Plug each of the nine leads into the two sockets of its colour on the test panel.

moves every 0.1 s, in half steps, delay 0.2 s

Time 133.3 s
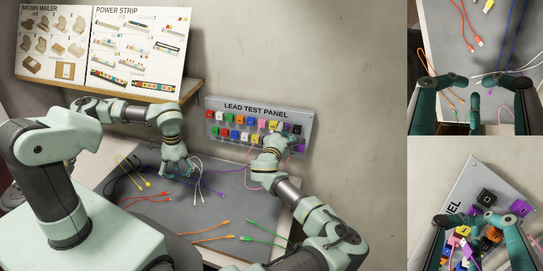C534 R565637451546502589504600495000t500495634i505503634m495504634e565635333 L469663429500600500480500598027t500521632i519489632m481489633e400605443

R482498461
R483498465
R488498473
R492498482
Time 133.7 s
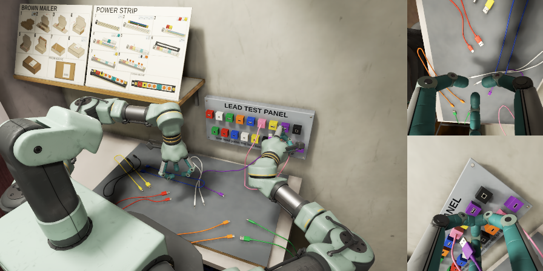C534 R562637445546502589504600495000t500495634i505503634m495504634e566637329 L469663429500600500480500598027t500521632i519489632m481489633e400605443

hold
hold
hold
hold
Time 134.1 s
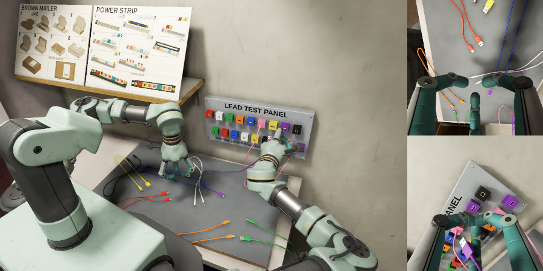C534 R561637442546502589504600495000t500495634i505503634m495504634e567638327 L469663429500600500480500598027t500521632i519489632m481489633e400605443

hold
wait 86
R494498490
R487500478
R476504460
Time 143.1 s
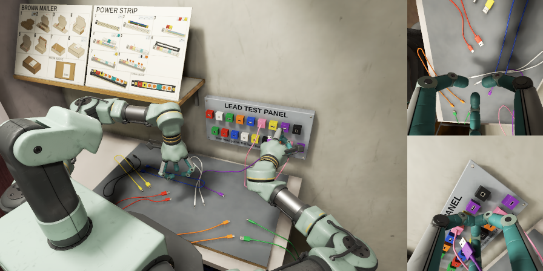C534 R561637442546502589504600495000t500495634i505503634m495504634e567638327 L469663429500600500480500598027t500521632i519489632m481489633e400605443

R466508443
R459510429
R454512424
R452518425498498501500
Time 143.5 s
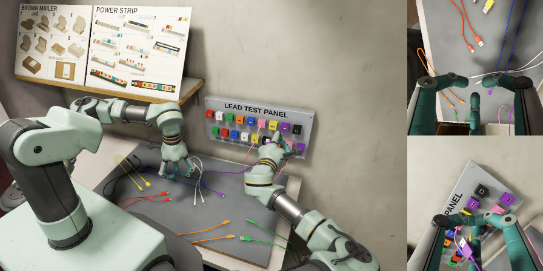C534 R558638437546502589504600495000t500495634i505503634m495504634e567640325 L469663429500600500480500598027t500521632i519489632m481489633e400605443

R450526433495496503500
R447542445490492506500
R444556456485488511500e499518479
R442568468482484514500e500514484
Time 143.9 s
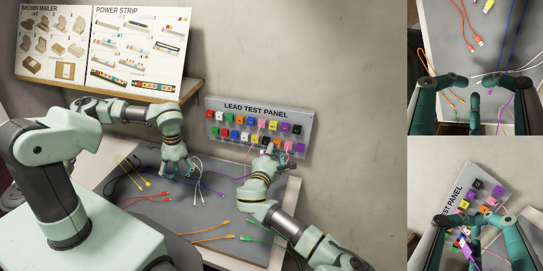C534 R551641426545504589504600494000t500495634i505503634m495504634e568645318 L469663429500600500480500598027t500521632i519489632m481489633e400605443

R440574474480482516500
R443576479478482515500
R445574481476482515500
R452570487470484514500
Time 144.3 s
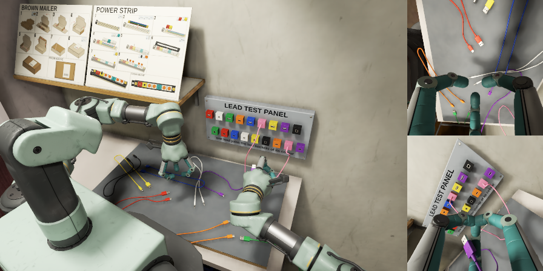C534 R542651420538514592498599486000t500495634i505503634m495504634e567648315 L469663429500600500480500598027t500521632i519489632m481489633e400605443

R458564494466486513500
R465556502462488512500
R470552507460490511500
R472550508458490511500
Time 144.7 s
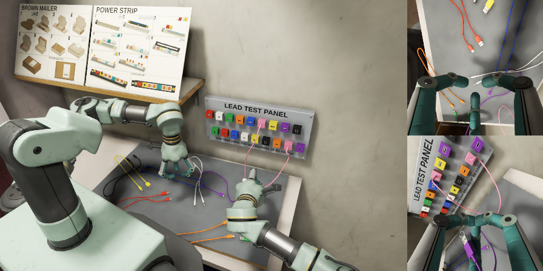C534 R535662418529528592493596473000t500495634i505503634m495504634e567649315 L469663429500600500480500598027t500521632i519489632m481489633e400605443

R473550508458490511500
R473548508458490511500t500507494i490495492m509493492
R473548508461490509500t500505495i492497494m506494494
R478548507465492508500t500504495i493498494m505495494
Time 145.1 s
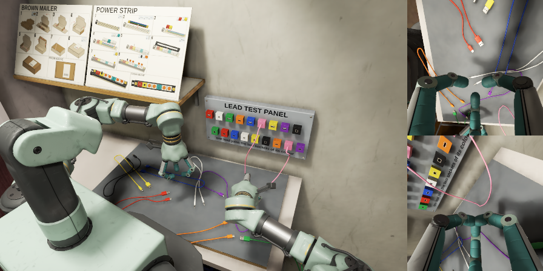C534 R530672419521549585489587453000t500495634i505503634m495504634e567645321 L469663429500600500480500598027t500521632i519489632m481489633e400605443

R481546504472494508500i493497494
R489542502t500503497i496499497m503496496
R494538501491498502500i497499497m502497497
R499532498496498501500
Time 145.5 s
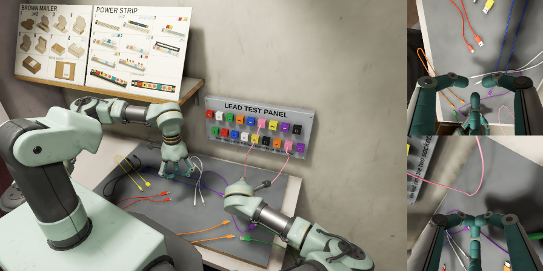C534 R525682420514568572488574434000t500493634i506503633m494504633e566641327 L469663429500600500480500598027t500521632i519489632m481489633e400605443

R499522498
R500512498t500503498i497499498
hold
hold
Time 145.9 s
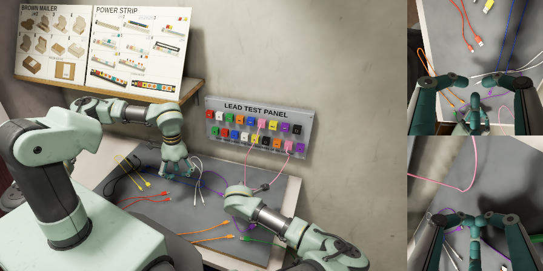C534 R524688420512571570488571430000t500493633i506504632m494504633e565643328 L469663429500600500480500598027t500521632i519489632m481489633e400605443

hold
hold
R501488496
R505476495
R512454491
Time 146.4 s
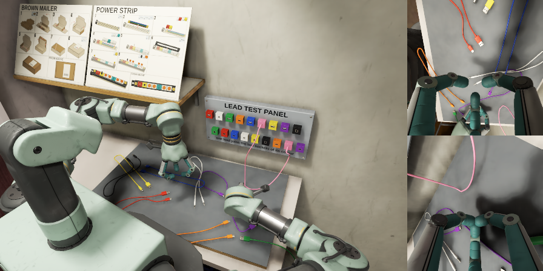C534 R525689420512571569488570430000t500493633i506504633m494504633e565643327 L469663429500600500480500598027t500521632i519489632m481489633e400605443

R522438487502500499500t500502498
R541428475509500498500t500498499i501501499m498499499
R559426458517500498500t500489500i509506500m491504500
R583428441526500496500t500484501i513509500m486507500
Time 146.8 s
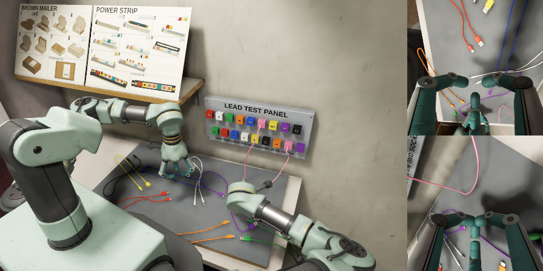C534 R527682419512570570488571431000t500492633i506504632m493504633e566640326 L469663429500600500480500598027t500521632i519489632m481489633e400605443

R599432428532500495500t500488500i512507501
R611436419537500492500i507504500m493504500
R616438416539500493500t500499499i502501500m498502500
R616438416541500491500t500501500
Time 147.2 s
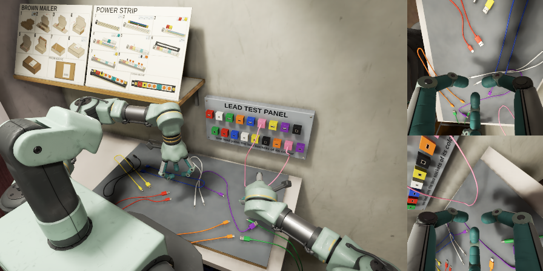C534 R540671411514560579489580441028t500477633i518511633m481510633e573635312 L469663429501600500480500598027t500521632i519489632m481489633e400605443

R616436416541500491500t500501500m501500500
R615436418541500491500i499499500
R615438418541500493500
R613440419541498493500m501500500
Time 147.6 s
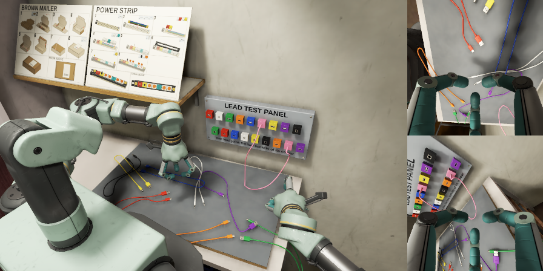C534 R559661398516541590493591460029t500478633i519512632m480511633e577632284 L469663429500600500480500598027t500521632i519489632m481489633e400605443

R606444424536498494500t500501500m501500500
R584454437530498495500
R560464454522498495500
R533478473
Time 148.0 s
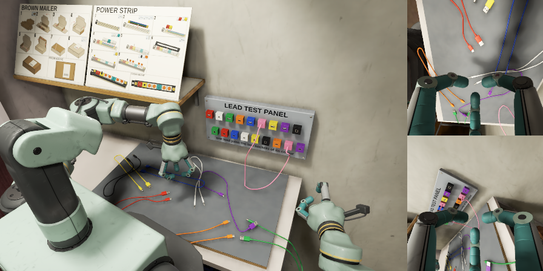C534 R578651386517520596496598480027t500478633i519511632m481511633e573628262 L469663429500600500480500598027t500521632i519489632m481489633e400605443

R515488487507500497500
hold
hold
hold
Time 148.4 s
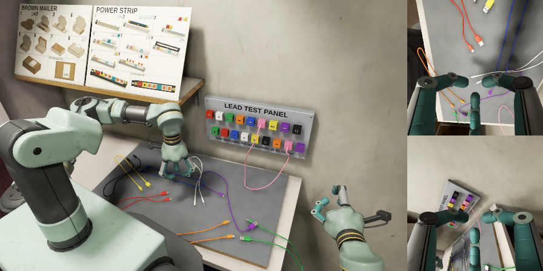C534 R584648382517513598498599487027t500479633i519511632m481511633e571628255 L469663429500600500480500598027t500521632i519489632m481489633e400605443

hold
hold
hold
R494496499
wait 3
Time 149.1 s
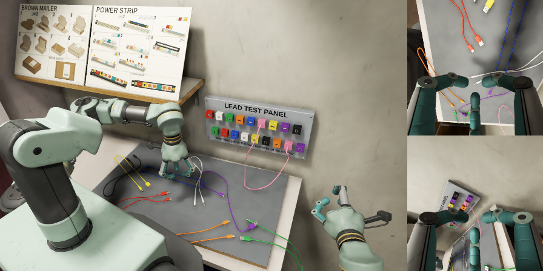C534 R584648382517512598498599488027t500479633i519511632m481511633e570629254 L469663429500600500480500598027t500521632i519489632m481489633e400605443

L508500494500508502500m501500500
L522504485501520504500t500498499i497502499m504502498
L546508470504540509500t500500501i500500501m501500500
L568512456506558512500t500500501i500500501
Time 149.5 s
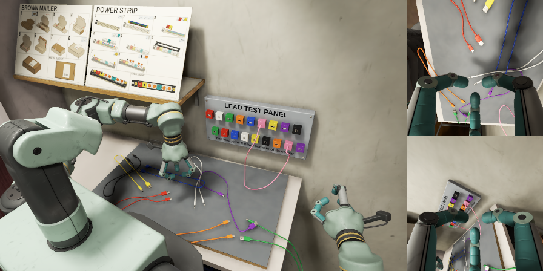C534 R584647382517512598498599488027t500479633i519511632m481511633e570628254 L470663429500600500481500598027t500521632i519489632m481489633e400605443

L584516446507570514500
L594518438509578514500
L599520435511582515500
L599520435513584513500
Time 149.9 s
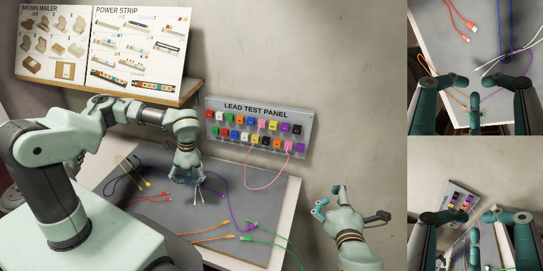C534 R584648382517512598498599488027t500479633i519511632m481511633e570628254 L481666422494600503513498599025t500521633i518490633m482490632e414603442

L601524435516586512500
L602526433518588510500
L600528433519588506500
L598530432519588505500
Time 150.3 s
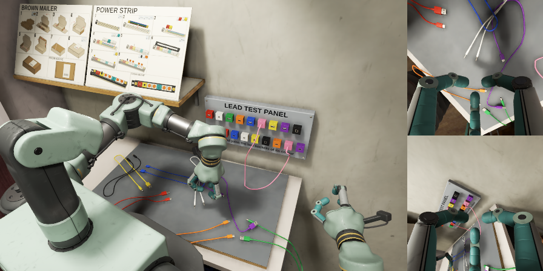C534 R584648382517512598498599488027t500479633i519511632m481511633e570628254 L497670413490598514556494583026t500521633i518490633m482490632e437599434

L595532436520586503500
L595532436518582502500
L597532436516574500500
L594532438515562499500
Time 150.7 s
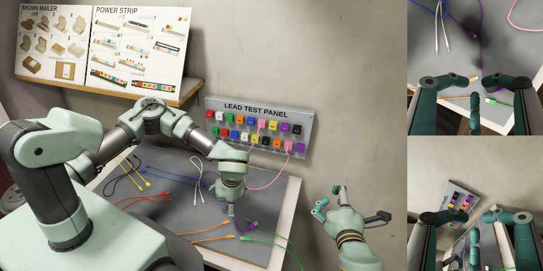C534 R584648382517512598498599488027t500479633i519511632m481511633e570628254 L513675403497596528588489546026t500521633i518490633m482490632e456598422

L578528448511542498500
L558520462507524497500
L532510477
hold
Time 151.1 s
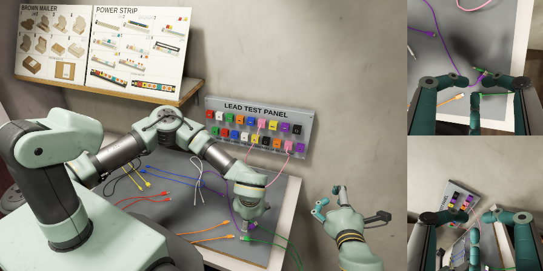C534 R584648382517512598498599488027t500479633i519511632m481511633e570628254 L528680394506593535598488515026t500521633i518490633m482490632e468600411

L503498497499502498500
hold
hold
L496498499500500500500
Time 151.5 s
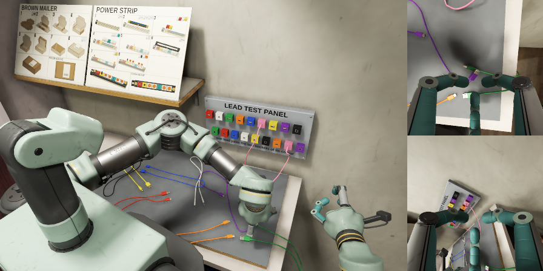C534 R584648382517512598498599488027t500479633i519511632m481511633e571628255 L532681392508593535598487512026t500521633i518490633m482490632e471602407

hold
L496500499500498500500
L500508502500486500500
L504522507500470500500
L509538512502450500500
L510550517502438500500
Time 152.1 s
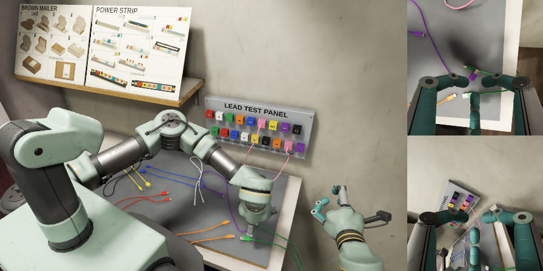C534 R584648382517512598498599488027t500479633i519511632m481511633e570628255 L532681392508593535598487512026t500521633i518490633m482490632e471602407

L508550518502446500500
L502544517500462500500
L499532514
L498520508t500495500i496502500m503502500
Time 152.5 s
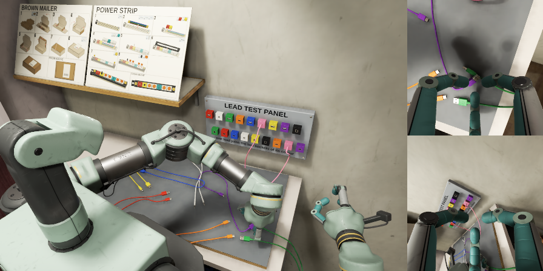C534 R584648382517512598498599488027t500479633i519511632m481511633e570628255 L533689394497593537591487540026t500521633i518490633m482490632e475609402

Li495503500m504503500
Lt500495499
Lt500496499i495503499m504503500
L497502503t500496500i499500500m504503500
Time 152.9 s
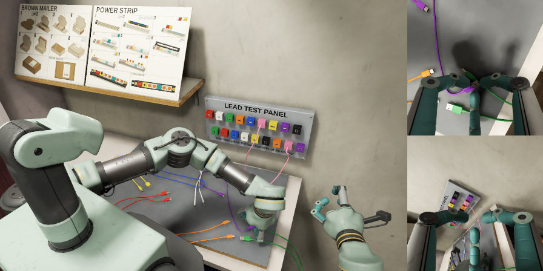C534 R584647382517512598498599488027t500479633i519511632m481511633e570628255 L533693396494593536587487548020t500517633i515491633m484490632e476613401

R498498501 Lt500501500i499500499m500501499
Lt500500499i496502497m503503497
Lt500499498i494503496m504503496
hold
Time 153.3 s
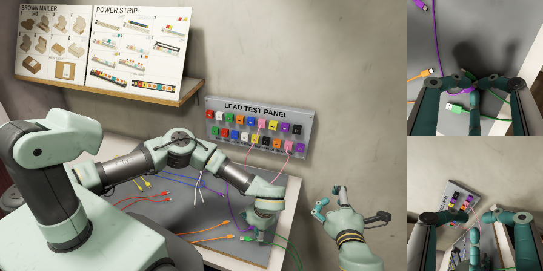C534 R584648381517512598498599488027t500479633i519511632m481511633e571628255 L534693395494593535587487548015t500514633i514492633m486491633e476613401

Lm504503498
hold
hold
Lt500499500i498501499m502501499
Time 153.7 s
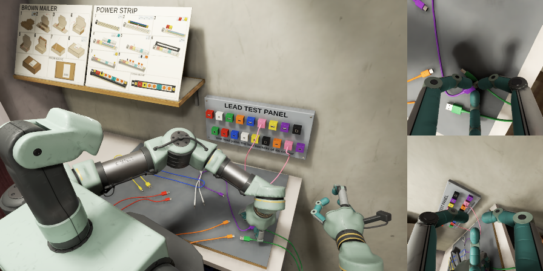C534 R584648382517512598498599488027t500479633i519511632m481511633e571629255 L534693396494593535587487548015t500515632i513493632m486491632e476613401

Lt500500501i500501500m500500499
Lt500502500i501499500m499499500
Lt500503500i502498500m497498500
Lt500503500i502498500
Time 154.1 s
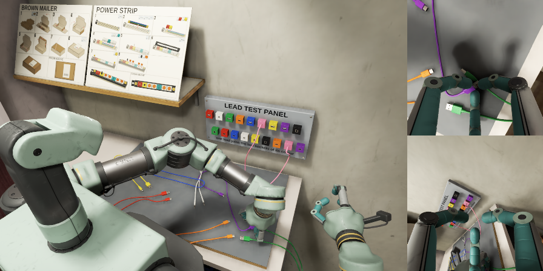C534 R584648382517512598498599488027t500479633i519511632m481511633e571629255 L534693396494593535587487548015t500515632i513493632m486491632e476613401

Lt500502500
Lm497499502
hold
L496502501500500500500m496499502
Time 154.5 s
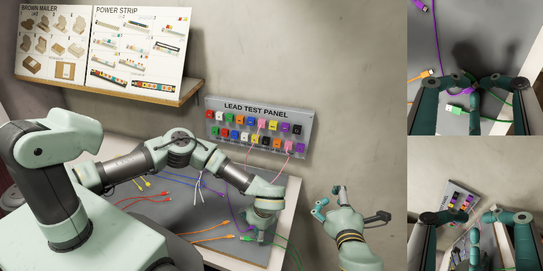C534 R584648382517512598498599488027t500479633i519511632m481511633e571628255 L534693396494593535587487548020t500518632i516491633m485490631e476613401

L496502501496500499500
L496504501491500496500
L496506499483502494500m496499502
L496506499479502491500
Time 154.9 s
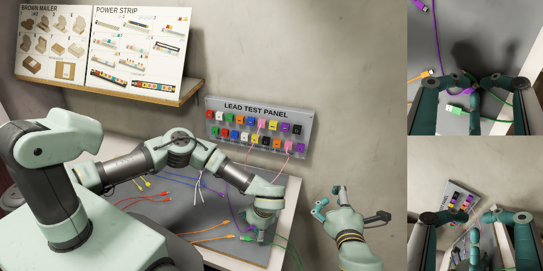C534 R584648382517512598498599488027t500479633i519511632m481511633e571628255 L534693396494594535587488548021t500518632i516491633m484490631e476613401

L497506497479502491500m495498502
L497504497
L499504498
L498502500496500499500
